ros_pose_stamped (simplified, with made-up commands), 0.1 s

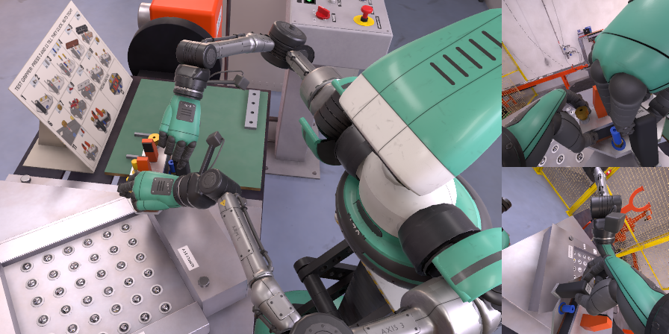R 410 -276 234, 23 -5 -97, 35 94 3, 10, tips 17 27 124, 17 59 127, 7 45 63, -10 43 56, -24 41 51. L 495 -243 190, 14 -47 -87, -89 33 -32, 42, tips 17 -16 124, 24 -66 124, 6 -81 129, -10 -43 56, -23 -41 51. Base. Camera 572 396 951, -30 -62 -73, -93 37 7
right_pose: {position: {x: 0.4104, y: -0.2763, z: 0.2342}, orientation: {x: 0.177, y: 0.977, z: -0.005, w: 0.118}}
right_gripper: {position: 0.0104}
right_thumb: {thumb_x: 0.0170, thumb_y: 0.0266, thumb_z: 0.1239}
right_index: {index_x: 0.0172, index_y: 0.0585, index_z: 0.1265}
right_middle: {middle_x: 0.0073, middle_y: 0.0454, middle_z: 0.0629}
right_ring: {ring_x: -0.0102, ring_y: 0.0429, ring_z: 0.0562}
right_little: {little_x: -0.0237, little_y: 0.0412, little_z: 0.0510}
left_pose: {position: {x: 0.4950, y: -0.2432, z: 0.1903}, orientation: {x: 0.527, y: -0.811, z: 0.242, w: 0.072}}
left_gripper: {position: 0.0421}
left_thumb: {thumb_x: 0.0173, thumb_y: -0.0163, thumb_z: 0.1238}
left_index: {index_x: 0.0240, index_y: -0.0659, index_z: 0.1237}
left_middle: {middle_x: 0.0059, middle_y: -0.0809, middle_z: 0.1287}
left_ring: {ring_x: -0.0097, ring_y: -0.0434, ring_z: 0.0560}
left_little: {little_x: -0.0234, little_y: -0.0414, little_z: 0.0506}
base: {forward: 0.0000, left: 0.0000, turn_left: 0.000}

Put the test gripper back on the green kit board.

right_pose: {position: {x: 0.4086, y: -0.2746, z: 0.2384}, orientation: {x: 0.175, y: 0.977, z: -0.008, w: 0.117}}
right_gripper: {position: 0.0000}
right_thumb: {thumb_x: 0.0198, thumb_y: 0.0677, thumb_z: 0.1044}
right_index: {index_x: 0.0253, index_y: 0.0144, index_z: 0.0978}
right_middle: {middle_x: 0.0063, middle_y: 0.0451, middle_z: 0.0624}
right_ring: {ring_x: -0.0099, ring_y: 0.0423, ring_z: 0.0562}
right_little: {little_x: -0.0225, little_y: 0.0414, little_z: 0.0510}
left_pose: {position: {x: 0.4975, y: -0.2408, z: 0.1915}, orientation: {x: 0.529, y: -0.808, z: 0.250, w: 0.063}}
left_gripper: {position: 0.0270}
left_thumb: {thumb_x: 0.0200, thumb_y: -0.0624, thumb_z: 0.1073}
left_index: {index_x: 0.0215, index_y: -0.0512, index_z: 0.1190}
left_middle: {middle_x: 0.0052, middle_y: -0.0479, middle_z: 0.1147}
left_ring: {ring_x: -0.0107, ring_y: -0.0434, ring_z: 0.0562}
left_little: {little_x: -0.0222, little_y: -0.0415, little_z: 0.0505}
base: {forward: 0.0001, left: 0.0000, turn_left: 0.000}
